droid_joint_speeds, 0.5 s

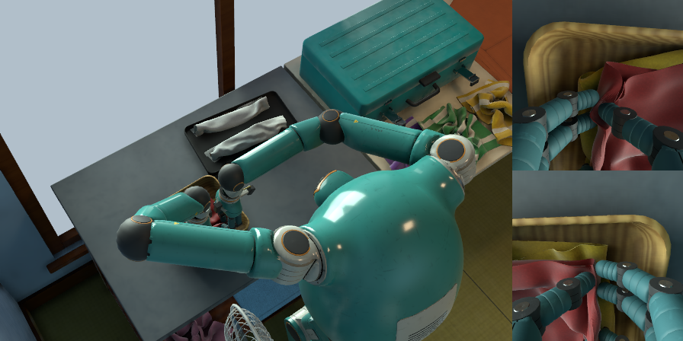R joints 90 -5 -78 68 75 -78 -94, 340 222 825, 1 9 -100, -100 -9 -2, 0, tips 0 -11 144, 12 6 145, -12 6 145. L joints 100 82 -122 127 -105 49 72, 334 313 824, 3 0 -100, 100 9 3, 0, tips 0 9 144, 12 -7 145, -12 -7 145. Torso joints 476. Base. Camera -393 620 2466, 43 -29 -85, -53 -85 2

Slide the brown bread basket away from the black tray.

[-0.01, 0.00, 0.01, -0.01, 0.02, 0.00, -0.02, 0.86, 0.000, -0.006, 0.001, 0.000, 0.005, 0.002, 0.000, 0.007, 0.001, 0.00, -0.01, 0.00, -0.03, 0.09, 0.01, -0.07, 0.87, 0.000, 0.007, 0.000, 0.000, -0.006, 0.001, 0.000, -0.007, 0.001, 0.000, 0.000, 0.000, 0.000]
